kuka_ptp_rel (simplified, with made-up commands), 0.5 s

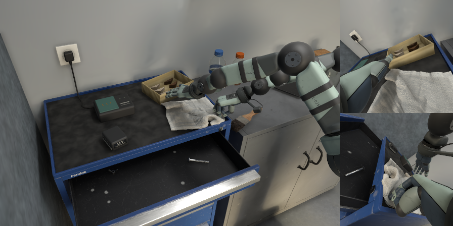R joints 112 -18 59 64 19 -3 -46, 536 259 134, 15 21 -97, 54 80 26, 0, tips 18 37 67, 16 31 100, 5 36 62, -8 34 56. L joints 134 2 -29 86 -25 -2 35, 648 339 175, 23 -28 -93, -87 -50 -7, 24, tips 46 -87 63, 22 -119 84, 4 -129 86, -15 -122 81. Torso joints 702. Camera -87 864 806, 68 -41 -61, -51 -86 0

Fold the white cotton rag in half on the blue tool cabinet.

R: PTP_REL {A1 -0.37, A2 -0.14, A3 -0.24, A4 -0.35, A5 -0.20, A6 -0.02, A7 -0.13}
R: SET_index({index_x -0.9, index_y 2.1, index_z 1.6})
L: PTP_REL {A1 -3.64, A2 2.37, A3 2.28, A4 -2.88, A5 0.67, A6 1.47, A7 2.66}
